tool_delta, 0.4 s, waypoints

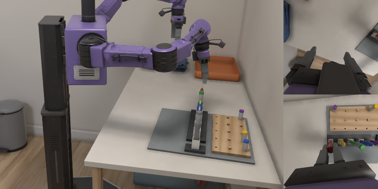R 308 492 1453, 22 98 -1, -4 -1 -100, 20. L 198 404 1795, 0 100 0, 11 0 -99, 94. Base. Camera 1506, 1 38 92, 100 -4 0

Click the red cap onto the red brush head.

R491494504500499500480 L500500500 B500500500
